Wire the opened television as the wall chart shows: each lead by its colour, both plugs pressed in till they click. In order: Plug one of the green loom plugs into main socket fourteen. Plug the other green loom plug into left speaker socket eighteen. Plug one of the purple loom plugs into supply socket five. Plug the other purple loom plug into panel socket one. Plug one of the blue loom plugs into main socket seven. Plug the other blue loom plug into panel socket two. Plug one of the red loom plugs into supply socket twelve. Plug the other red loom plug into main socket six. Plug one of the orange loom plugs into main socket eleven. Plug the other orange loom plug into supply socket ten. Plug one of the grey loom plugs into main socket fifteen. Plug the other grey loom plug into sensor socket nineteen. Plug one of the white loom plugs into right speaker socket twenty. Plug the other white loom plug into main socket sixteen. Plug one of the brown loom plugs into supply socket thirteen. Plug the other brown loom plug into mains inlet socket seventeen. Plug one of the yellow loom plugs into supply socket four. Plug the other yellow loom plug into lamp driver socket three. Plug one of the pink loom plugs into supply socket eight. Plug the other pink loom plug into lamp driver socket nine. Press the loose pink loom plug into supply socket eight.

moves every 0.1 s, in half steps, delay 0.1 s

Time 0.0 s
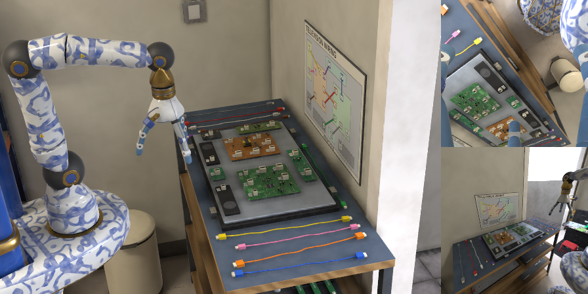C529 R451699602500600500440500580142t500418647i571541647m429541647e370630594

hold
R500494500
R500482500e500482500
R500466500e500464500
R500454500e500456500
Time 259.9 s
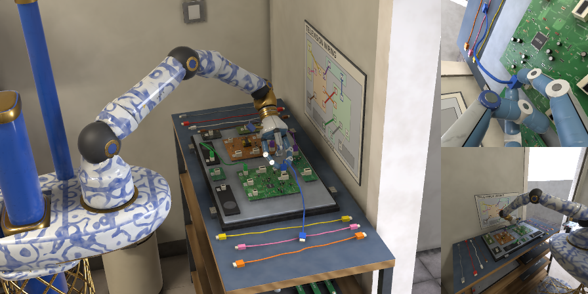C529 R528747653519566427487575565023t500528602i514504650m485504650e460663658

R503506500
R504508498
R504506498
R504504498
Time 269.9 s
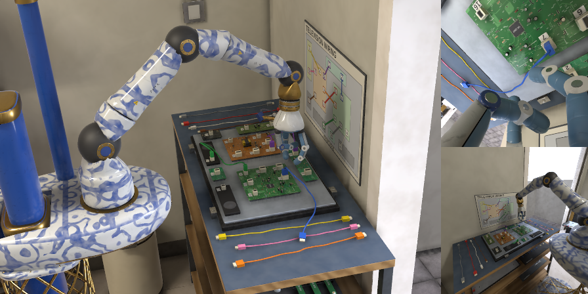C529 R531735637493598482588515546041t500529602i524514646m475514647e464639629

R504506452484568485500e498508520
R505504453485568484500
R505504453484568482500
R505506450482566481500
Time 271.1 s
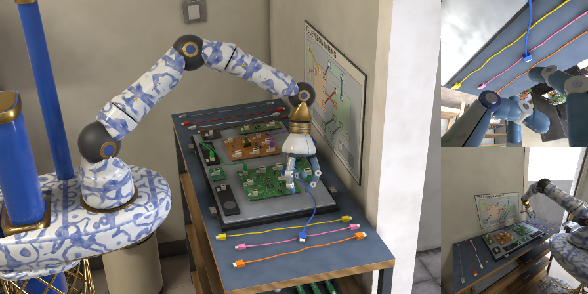C529 R534740603490590458538465414041t500529603i524514646m475514647e468650639

R506534449485548475500
R505544447488542478500
R504544452489536482500
R502540459491530483500
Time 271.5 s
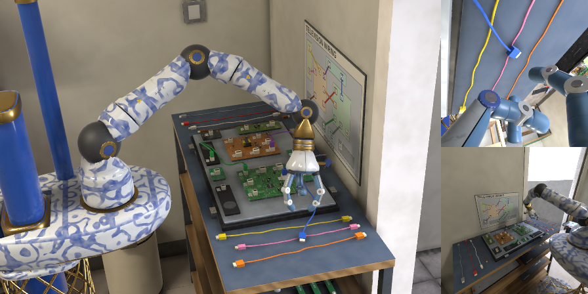C529 R536748592489588454504454411041t500529602i524514646m475514647e471656640

R502528472494520489500
R502516483495510493500
R501508493497504497500
hold
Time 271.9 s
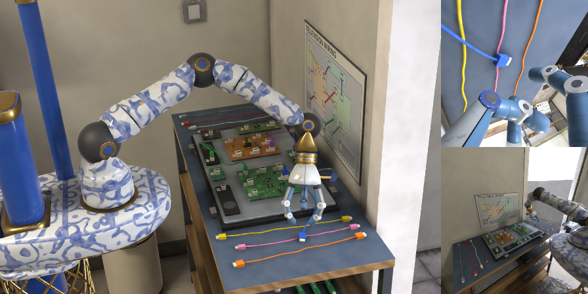C529 R536753587489587451489450414041t500529602i524514646m475514647e474662639

hold
R500508503501500499500
R500520506
R499534510503502500500
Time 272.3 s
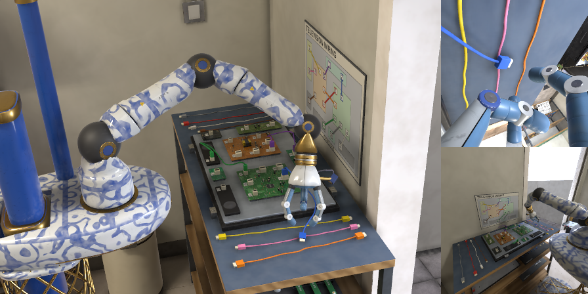C529 R536756587489587452488450414041t500529603i524514646m475514647e474663640

R500542511506502500500
R500540508
R500532506
R499520504
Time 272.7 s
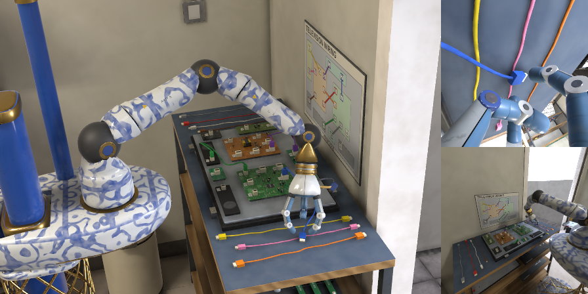C529 R536764589488588454487452413041t500529602i524514646m475514647e476668640

R499510501
R500504500
hold
hold
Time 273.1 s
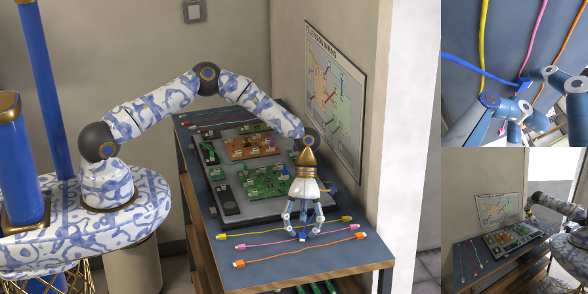C529 R536766590489588454487453413041t500529602i524514646m475514647e476669640

hold
Ri492495502m508496502
hold
Ri492495501m509495501
Ri489494499m512493498
Ri491495498
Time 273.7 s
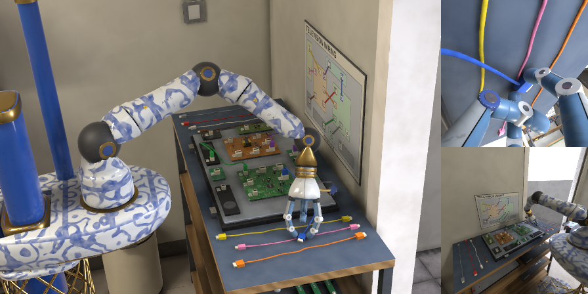C529 R536766590489588454487453413030t500529603i517510648m483510649e476669640

Ri488494497m512494496
Ri487494496m514494495
Ri486495496
Rm513496495
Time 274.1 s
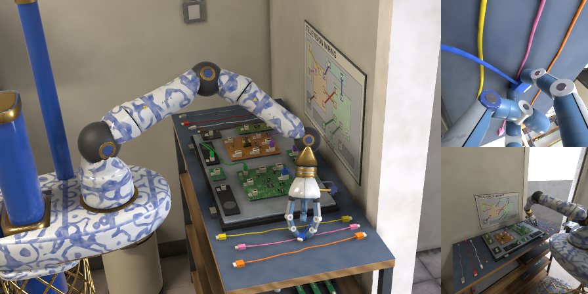C529 R536765589489588454487452413026t500529602i516508649m485506649e476669640

Rm513497495
Ri487495495m513498495
hold
R499502501
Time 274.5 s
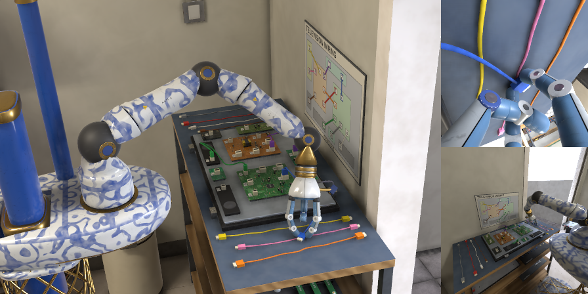C529 R536765590489588454487452413025t500529603i515507650m485505649e476668640

R499490501
R500476500
R499466499
R499466499
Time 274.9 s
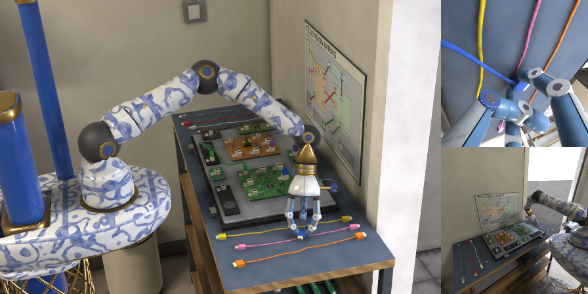C529 R536762590489588454487453413024t500529602i515504650m485505649e475665640

R500480500
hold
hold
hold
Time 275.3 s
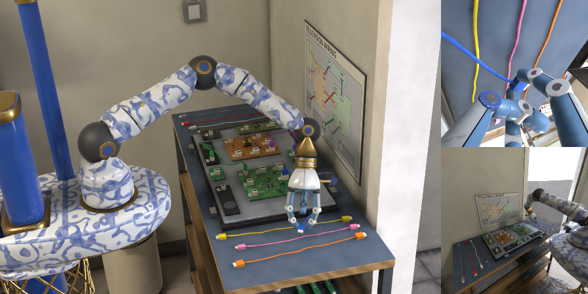C529 R536758590489588454487453413024t500529603i515504650m485505649e475664640

R499490504504500501500
R500476511510500501500
R502458518517498502500
R503440527527496503500e489450474
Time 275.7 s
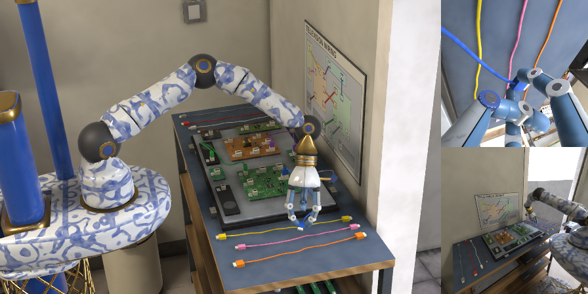C529 R536755592488590458488457411024t500529602i515504650m485505649e474659637

R503430538536494503500e486440462
R502432551543492504500
R504444561550490505500
R507456566554490503500
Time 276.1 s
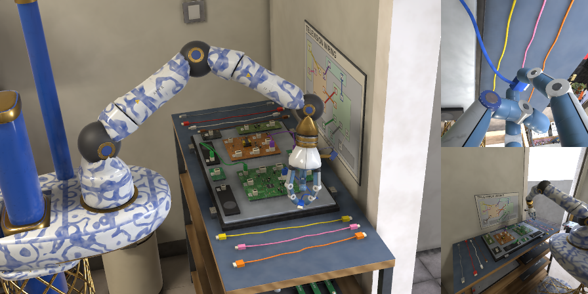C529 R537740602488598484494483402024t500529602i515503650m485506650e471647628

R507468572557490503500
R506476576558488502500
R505484580561490499500
R505494583561490499500
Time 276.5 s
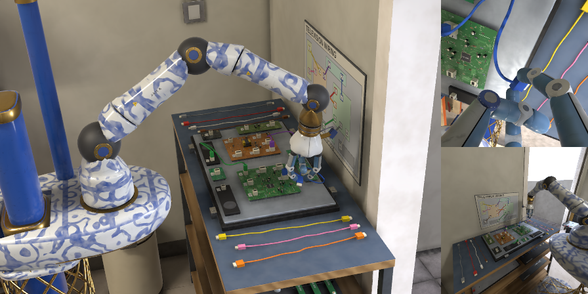C529 R538734617486597519502519402024t500529603i515503650m485506650e472644619

R507504587558490496500
R508516589555492496500
R506526582549494496500
R505534572541496497500
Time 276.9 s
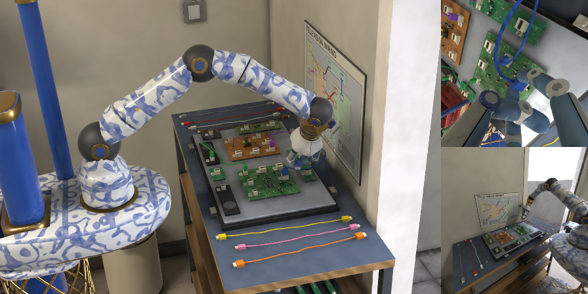C529 R539734637485582556509557418024t500529602i515503650m485506650e476647611

R504534555528498496500
R503530538518500498500
R501522523510500498500
R500516511506500500500
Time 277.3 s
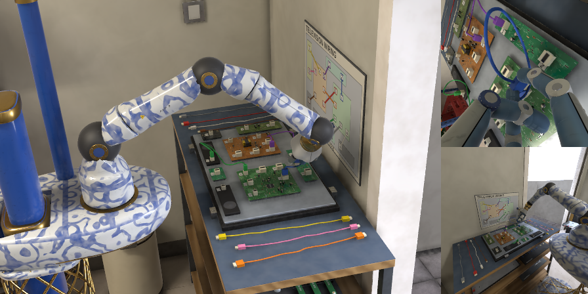C529 R540740650485568572512573433024t500529603i515503650m485506650e480655609

hold
hold
hold
hold
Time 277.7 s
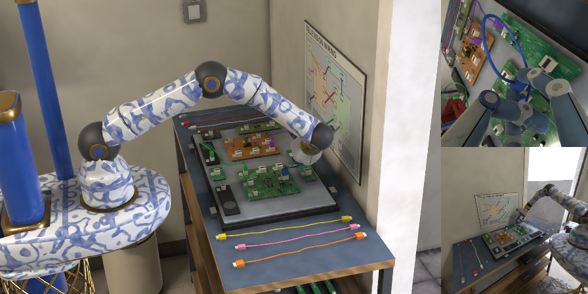C529 R540742652485566573512575435024t500529602i515503650m485506650e481656609

hold
R506502500504502496500
R516506501508504491500
R528508499514506488500e507516487
R535510500518508484500e511522483
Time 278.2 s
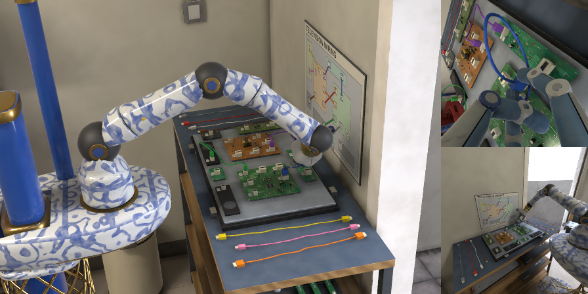C529 R542743652488564576514576437024t500529603i515503650m485506650e482657608

R528514502516508485500
R516516504512506490500
R506512503508504494500
R499508504
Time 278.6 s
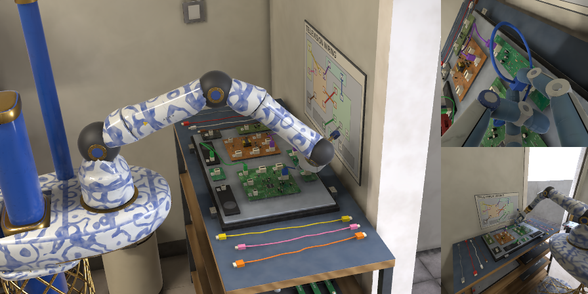C529 R548745653499556583519581445024t500529602i515503649m485506650e484662604

R497504503
R499502501
hold
hold
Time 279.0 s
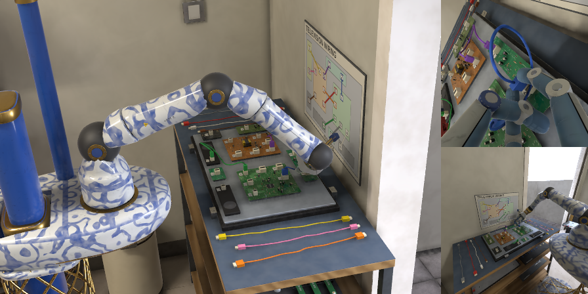C529 R548747653500555584519582446024t500529602i515503649m485506650e484662604

hold
hold
hold
hold
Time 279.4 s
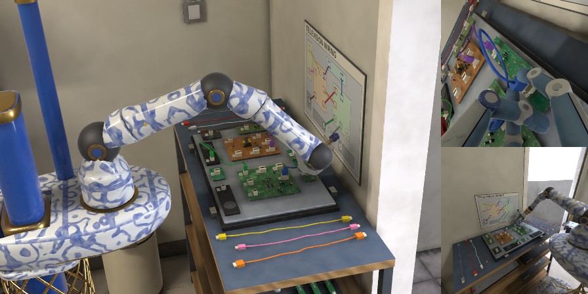C529 R548747653500555584519582446024t500529603i515503649m485506650e484662604

R500502503
R499504504
R499506504
R497506503
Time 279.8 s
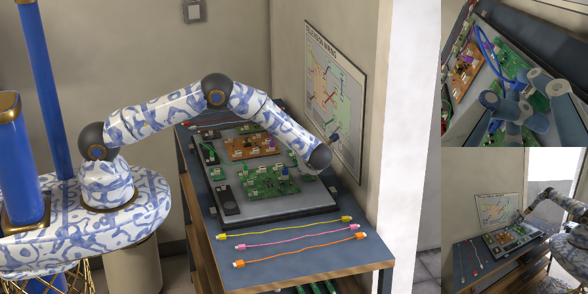C529 R548747654500555584519582446024t500529602i515503649m485506650e484663604

R497504503
R497504503
R499506501
R500506500
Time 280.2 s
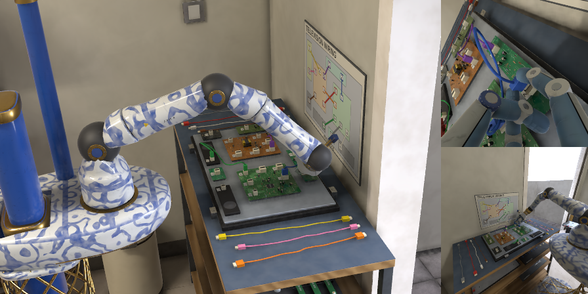C529 R548748654500555584519582446024t500529603i515502649m485505649e484663604

R500506500
hold
hold
R500504500
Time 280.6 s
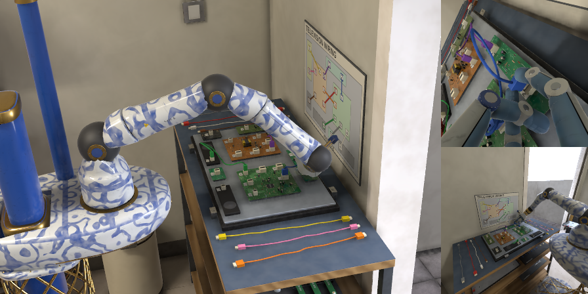C529 R548749654500555584519582446023t500529602i515500649m485505649e484664604

hold
hold
hold
R500502503492500500500
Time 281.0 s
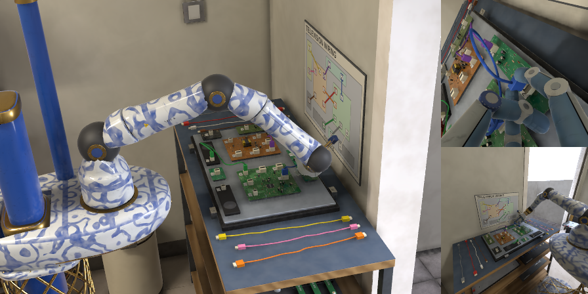C529 R548749654500555584519582446023t500529602i514500649m485504649e484664604

R500502503480502501500
R502500504467502500500
R500500506459502500500
R500500506453502501500
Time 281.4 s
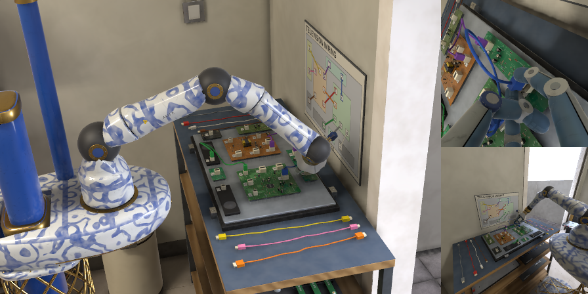C529 R548749655500568573518572433023t500529603i514499648m485504649e481657612

R503502506448502501500
R503504506446502500500
R502502507446502500500
R502502507446502500500
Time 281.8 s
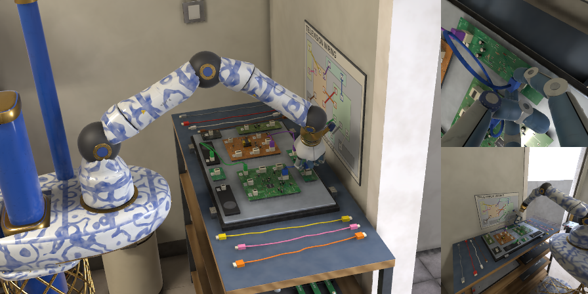C529 R548750655501588548517547413023t500529602i514500648m485504649e477654624

R502504510449502499500
R500502508453504498500
R500504506456502498500
R502506504467502500500
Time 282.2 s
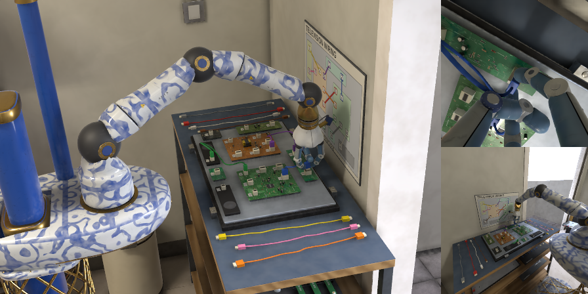C529 R548750656502600509516509402023t500529602i514500648m485504649e471660642

R500504503479502500500
R500504497494500500500
R500504497508500500500
R501502496510500501500
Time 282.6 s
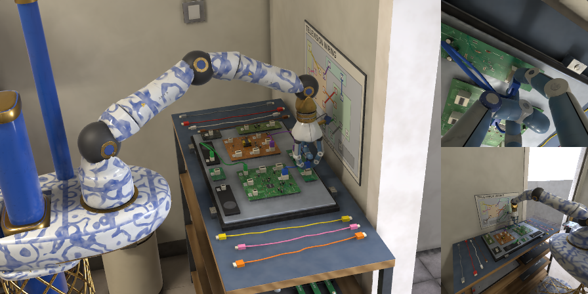C529 R548751656502600498515498401022t500529602i514501649m486505649e471662645

R500502497
hold
hold
hold
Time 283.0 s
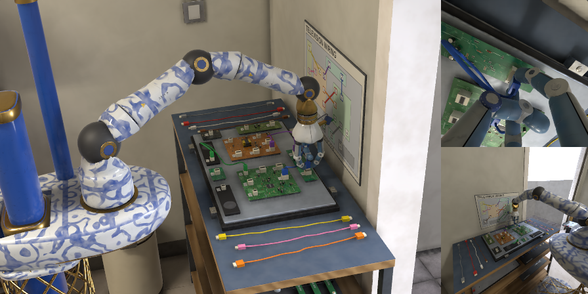C529 R548751656501600502515502401023t500529603i514501649m486505649e471661643

Rt500494511
Rt500488518
Rt500489517
Rt500493511
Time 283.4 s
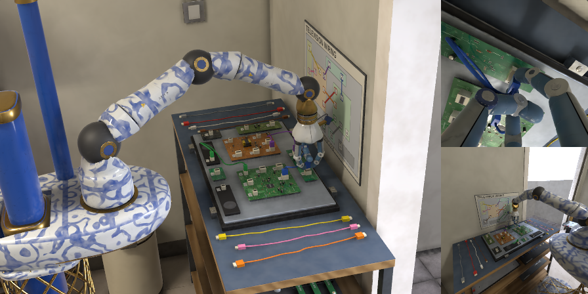C529 R548751656501600502515502401018t500522615i514501649m486505649e471661643

Rt500497506
Rt500498504
Rt500498504
hold
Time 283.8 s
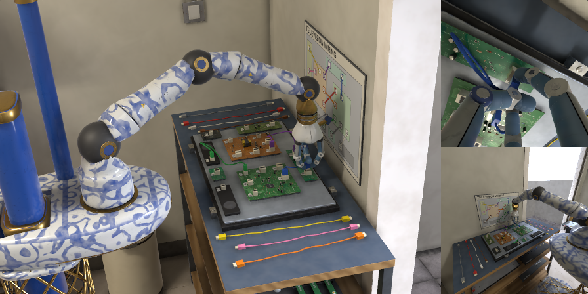C529 R548751656501600502515502401015t500517623i514500649m486504649e471661643

hold
hold
R500504497504506498500
R498506496507512495500
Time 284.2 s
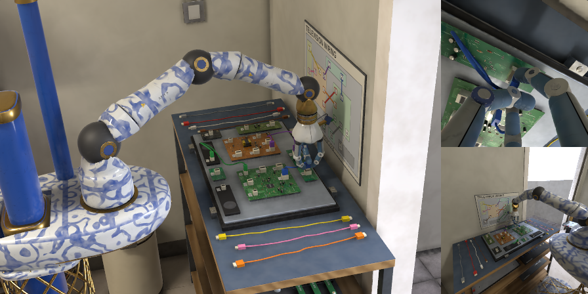C529 R548751656502600503515503401015t500517624i514500649m486504649e471661643

R498508496507514495500
R500510497504514496500
R500512497
R500514497e498506509
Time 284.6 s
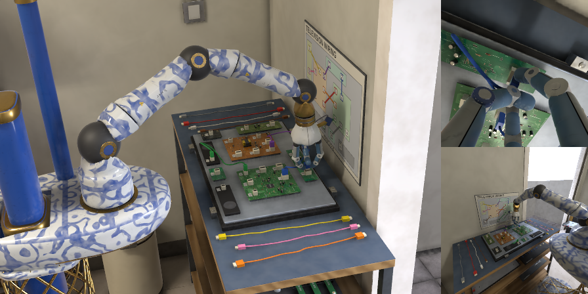C529 R548751656506600507505507400015t500517624i514500648m486504649e470658643

R501516499500494497500
R500516500500488497500
R500516500
R501518499500498503500
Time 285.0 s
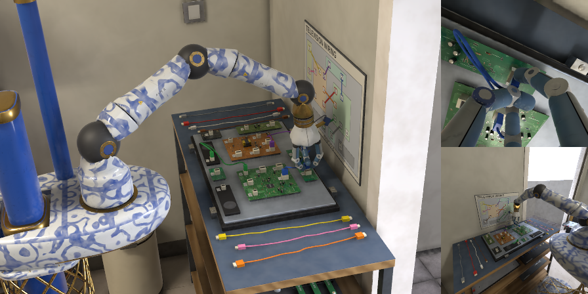C529 R548752656507599507510507401015t500517624i514500648m486504649e469657644

R503520500499506507500
R504520498498512511500
R503518500
R501514499500500503500
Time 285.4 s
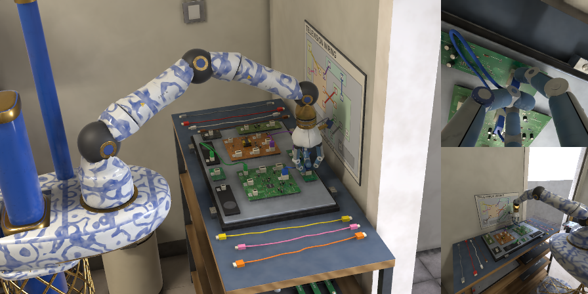C529 R548753656502600507505506400015t500517624i514500648m486505649e471661643

R499512499501494496500
R499514499500492492500
R499514499500496497500
R500516500500502503500
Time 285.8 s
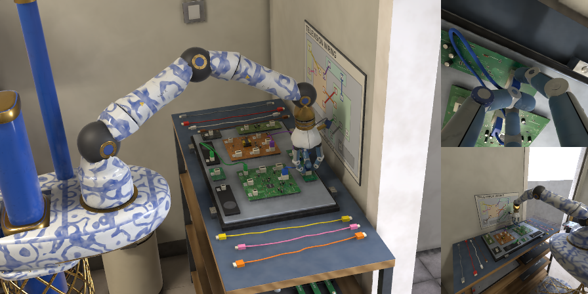C529 R548754656505600507509507401015t500517623i514500649m486504649e470659643

R500516500499502504500
R500514500
R500512500
R499508499
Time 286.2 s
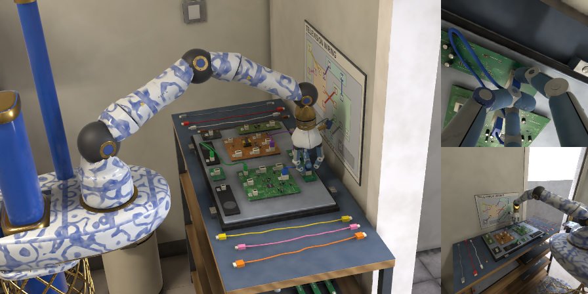C529 R548754656504600507509506401015t500518623i514500648m486504649e471660643

R500508500
hold
hold
Rt500509488i508505500m491505500
Ri508505499m492505499
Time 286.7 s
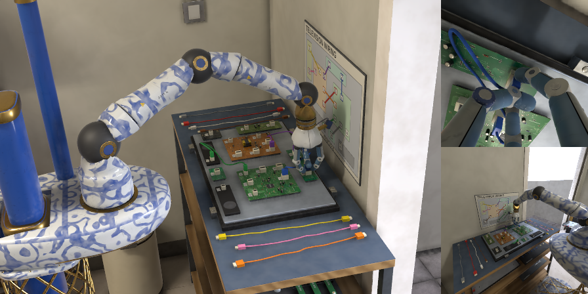C529 R548754656504600507509506401015t500518623i514501649m486505649e471660643

Rt500508488i508505499m492505499
R500504497t500504491i508506499m491506499
Rt500502494i506507500m495505500
Rt500501494i503507500m497504500
